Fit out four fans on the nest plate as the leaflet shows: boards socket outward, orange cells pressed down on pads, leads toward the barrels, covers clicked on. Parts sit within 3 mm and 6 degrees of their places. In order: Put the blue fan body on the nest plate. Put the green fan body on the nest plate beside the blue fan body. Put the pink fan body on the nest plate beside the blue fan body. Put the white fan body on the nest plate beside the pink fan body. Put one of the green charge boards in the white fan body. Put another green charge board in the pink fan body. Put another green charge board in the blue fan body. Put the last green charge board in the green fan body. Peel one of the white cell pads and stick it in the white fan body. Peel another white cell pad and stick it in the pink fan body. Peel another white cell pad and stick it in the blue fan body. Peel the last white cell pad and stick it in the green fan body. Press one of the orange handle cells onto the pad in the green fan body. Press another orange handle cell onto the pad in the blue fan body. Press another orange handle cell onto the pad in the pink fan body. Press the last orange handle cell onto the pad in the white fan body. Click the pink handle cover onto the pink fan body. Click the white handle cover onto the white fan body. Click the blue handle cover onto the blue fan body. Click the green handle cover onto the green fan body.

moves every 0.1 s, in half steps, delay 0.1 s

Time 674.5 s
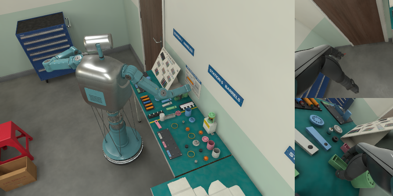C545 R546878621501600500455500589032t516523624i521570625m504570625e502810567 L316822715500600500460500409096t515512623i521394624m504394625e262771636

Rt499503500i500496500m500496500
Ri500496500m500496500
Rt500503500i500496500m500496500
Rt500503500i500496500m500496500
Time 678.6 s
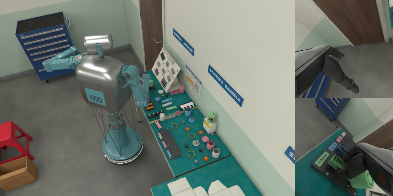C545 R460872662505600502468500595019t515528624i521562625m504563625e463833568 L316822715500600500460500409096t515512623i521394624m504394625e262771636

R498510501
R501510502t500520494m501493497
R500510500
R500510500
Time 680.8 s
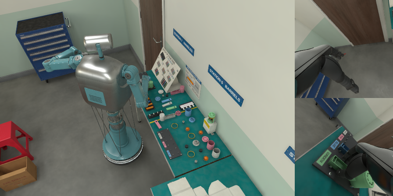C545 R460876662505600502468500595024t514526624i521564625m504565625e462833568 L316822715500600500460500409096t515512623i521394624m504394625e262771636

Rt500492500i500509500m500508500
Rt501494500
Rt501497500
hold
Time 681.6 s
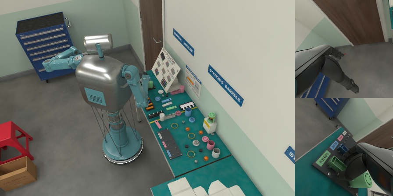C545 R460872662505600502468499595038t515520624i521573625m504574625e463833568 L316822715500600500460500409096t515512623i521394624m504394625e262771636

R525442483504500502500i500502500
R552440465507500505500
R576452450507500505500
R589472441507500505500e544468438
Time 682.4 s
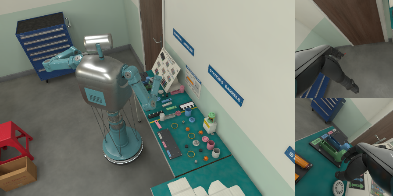C545 R488858644500599511468490594042t515518624i521575625m504575625e477823551 L316822715500600500459500409096t515512623i521394624m504394625e262771636

R603502453505500503500e530472477
R605500457505500503500e531476489
R606500461505500503500
R609500467505500503500
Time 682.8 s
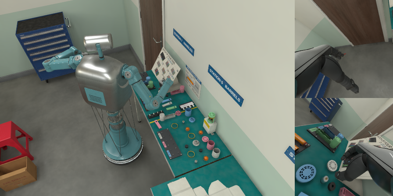C545 R511858635497599515469484594042t515518624i521575625m504575625e484817546 L316822715500600500459500409096t515512623i521394624m504394625e262771636

R610502471505500503500
R609504477507500502500
R604512489507500502500
R594526511505502503500
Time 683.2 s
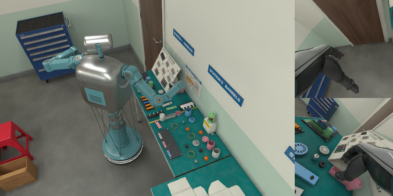C545 R537859630494597522469478592042t515518624i521575625m504575625e496812554 L316822715500600500460500409096t515512623i521394624m504394625e262771636

R570532526505502503500
R533528532504500502500
R507520526
R498510513
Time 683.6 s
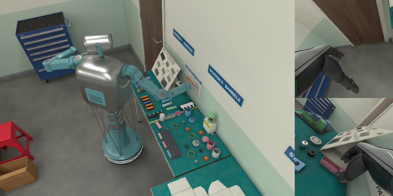C545 R546865636492596525470474592042t515518624i521575625m504575625e501811568 L316822715500600500460500409096t515512623i521394624m504394625e262771636

hold
hold
hold
R502504499
R503508500500502500500
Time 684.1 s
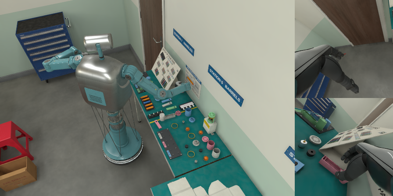C545 R546865636492597525470474592042t515518624i521575625m504575625e501811568 L316822715500600500459500409096t515512623i521394624m504394625e262771636

R503510503
R501512504
R500512503
R498510504
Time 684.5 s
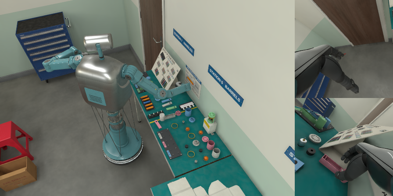C545 R546867637492597525470474592042t515518624i521575625m504575625e501812570 L316822715500600500460500409096t515512623i521394624m504394625e262771636

R498510504
R497510505
R497510505
R498510504
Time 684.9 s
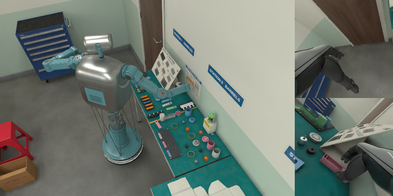C545 R546869637492597525470474592042t515518624i521575625m504575625e501812571 L316822715500600500460500409096t515512623i521394624m504394625e262771636

R498510504
R498510504
R500510506
R500510506
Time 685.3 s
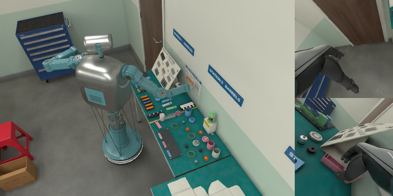C545 R545872638492597525470474592042t515518624i521575625m504575625e501812573 L316822715500600500460500409096t515512623i521394624m504394625e262771636

R498510504
R498510504
R498510504
R497510505
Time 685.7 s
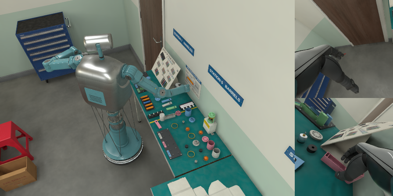C545 R545874639492597525470474592042t515518624i521575625m504575625e501813575 L316822715500600500460500409096t515512623i521394624m504394625e262771636

R497510505
R498510504
R498510504
R500510506
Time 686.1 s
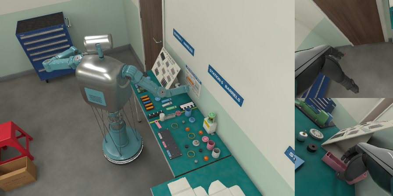C545 R544876640492597525470474592042t515518624i521575625m504575625e500813576 L316822715500600500460500409096t515512623i521394624m504394625e262771636

R500510506
R498508504
R498506501
hold
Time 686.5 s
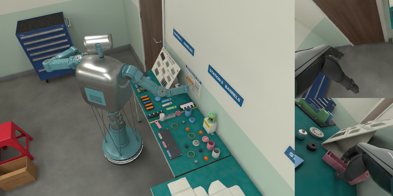C545 R544878641492597525470474592042t515518624i521575625m504575625e500813578 L316822715500600500460500409096t515512623i521394624m504394625e262771636

hold
Rt500502500i500498500m500497500
Rt500505500i500495500m500495500
Ri500495500m500495500
Rt500504500i500495500m500495500
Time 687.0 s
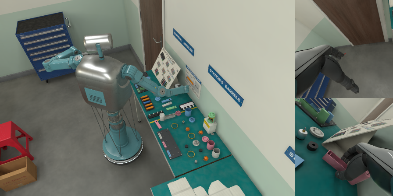C545 R544878641492597525470474592036t515521624i521572625m504572625e500813578 L316822715500600500460500409096t515512623i521394624m504394625e262771636

Rt500504500i500495500m500495500
Ri500495500m500495500
Rt500504500i500495500m500494500
Rt500504500i500495500m500494500
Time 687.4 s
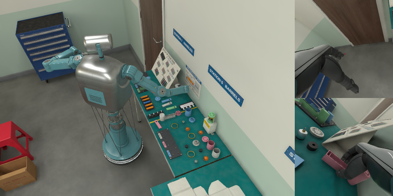C545 R544878641492597525470474592025t515526624i521565625m504565626e500813578 L316822715500600500460500409096t515512623i521394624m504394625e262771636

Rt500501500i500495500m500499500
Rt500502499i500498499m500498499
R500502500t501511498i499494498m500495498
Rt502519495i499490496m500493497
R500498500t502521494i499487496m500492497
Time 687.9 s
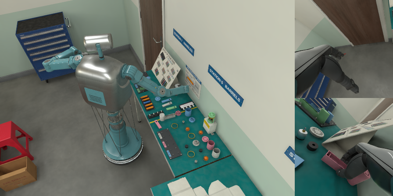C545 R544878641492597525470474592021t515527624i521563625m504564626e500813578 L316822715500600500460500409096t515512623i521394624m504394625e262771636

R500486497t502521494i500486496m500491497
R502472493
R500450476t502521493
R496430456i499488496
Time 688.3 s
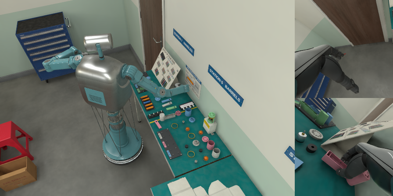C545 R544874640492597524470474592020t515527624i522562625m504563626e500813576 L316822715500600500460500409096t515512623i521394624m504394625e262771636

R483426438
R465434429
R446450425501498502500
R432464424
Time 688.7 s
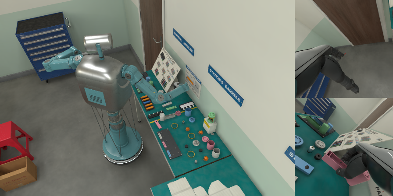C545 R537858625493597524470474592020t515527624i521562625m504563626e494812551 L316822715500600500460500409096t515512623i521394624m504394625e262771636

R422480425
R416492430
R409500438
R403502449500498500500
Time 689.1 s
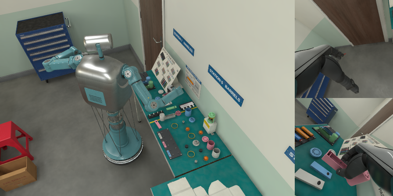C545 R522855612493597525470474592020t515527624i521562625m504563626e483812538 L316822715500600500460500409096t515512623i521394624m504394625e262771636

R398502474
R397500500
R403500534
R412500560500498503500
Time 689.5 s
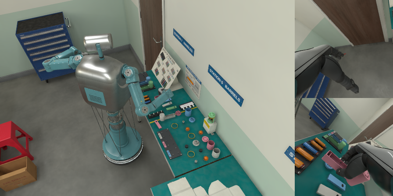C545 R501856608493597524469475592020t515527624i521562625m504563626e465812527 L316822715500600500460500409096t515512623i521394624m504394625e262771636

R428500578
R440500589
R446500597
R452500600
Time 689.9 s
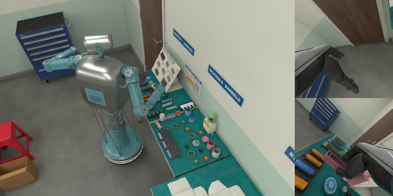C545 R484856628492597524469475592020t515527624i521562625m504563626e462819534 L316822715500600500460500409096t515512623i521394624m504394625e262771636

R456498602e509544574
R457498600t500521493m501493497e504544584
R457500600502498499500e499540588
R457500600e496536590
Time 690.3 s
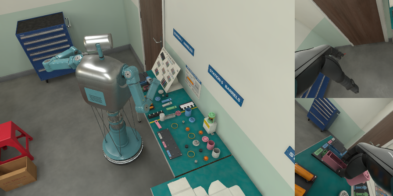C545 R474856649492597524468475591020t515527624i521562625m504563626e464828552 L316822715500600500460500409096t515512623i521394624m504394625e262771636

R457498600e493530593
R457498600e489524594
R456498602501500502500e498514592
R456502602e511504586
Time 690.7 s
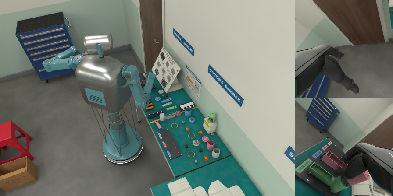C545 R465856671491597524468475591020t514528624i521562625m504563626e462833572 L316822715500600500460500409096t515512623i521394624m504394625e262771636

R457508600e523496581
R458518598e523492578
R462536588502498499500e526486570
R469554574e520486560
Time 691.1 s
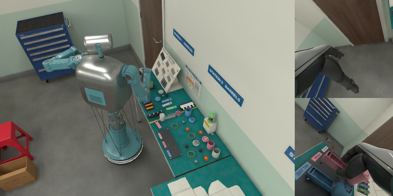C545 R456860692492597524467475591020t514528624i521562625m504563626e467832589 L316822715500600500460500409096t515512623i521394624m504394625e262771636

R481560545e507492536
R490554519t502521494e505496515
R498534504e507498502
hold
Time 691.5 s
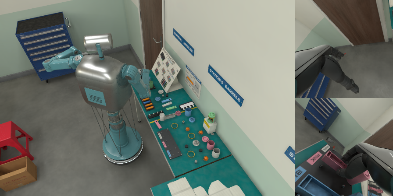C545 R453870698492597524467475591020t514527624i521562625m504563626e468830594 L316822715500600500460500409096t515512623i521394624m504394625e262771636

hold
hold
R500502500499504498500
R497504503495510494500e494500505
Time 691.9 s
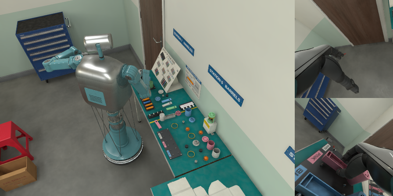C545 R453871698492597524467474591020t514527624i521562625m504563626e469830594 L316822715500600500460500409096t515512623i521394624m504394625e262771636

R494506505493512492500e497498508
R498508504498508494500
R501510502t503522493
R502512499
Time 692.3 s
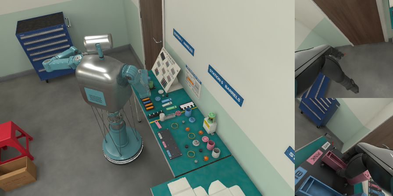C545 R453873699497598522472478594020t514527624i521562625m504563626e468830595 L316822715500600500460500409096t515512623i521394624m504394625e262771636

R500510500
R500510500
R500510500
R500512500e507498502
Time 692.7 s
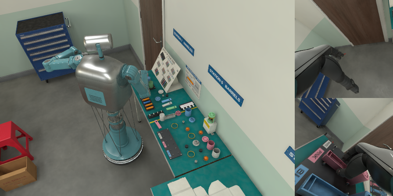C545 R453875699497598522472478593020t515527624i521562625m504563626e467830595 L316822715500600500460500409096t515512623i521394624m504394625e262771636

R498510501e510496502
hold
R500500500
hold
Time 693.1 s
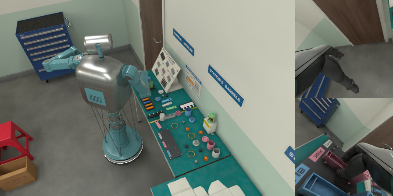C545 R453876699497597522472478593020t515527624i521562625m505563626e469830595 L316822715500600500460500409096t515512623i521394624m504394625e262771636

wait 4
Rt502517495i499491497m500494498
Rt501506499i500497499m500498499
Rt500499500i500501500m500501500
Rt500499500i500501500m500501500
Rt500498500i500502500m500502500
Rt500498500i500502500m500502500
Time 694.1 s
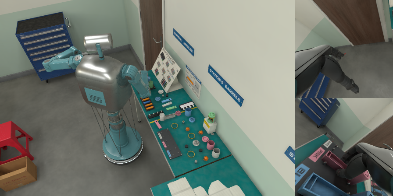C545 R453876699497598522472478593025t515525625i521564625m504565626e469830595 L316822715500600500460500409096t515512623i521394624m504394625e262771636

Rt500495500i500507500m500506500
Rt500493500i500509500m500508500
Rt501496500
hold
Rt500501500
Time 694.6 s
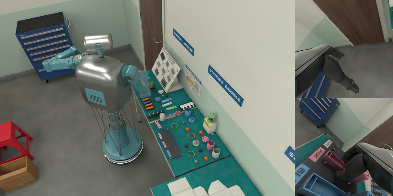C545 R453876699497598522472478593038t515519625i521572625m504572626e469830595 L316822715500600500460500409096t515512623i521394624m504394625e262771636

Rt500501500
R500498500m500500499
R500490500
R500480500
R500464500
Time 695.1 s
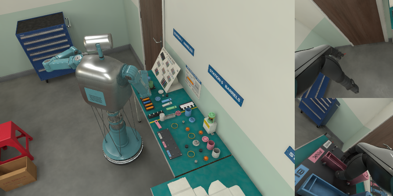C545 R452874699497598522472478593038t515520625i521573625m504573625e469830595 L316822715500600500460500409096t515512623i521394624m504394625e262771636

R500448500
R502436499
R502434499
R500450500
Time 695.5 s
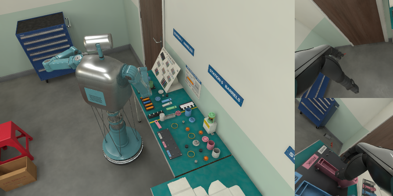C545 R453863699497597522472478593038t515520625i521573625m504573625e470829595 L316822715500600500460500409096t515512623i521394624m504394625e262771636

R500468503
R500484503
hold
hold
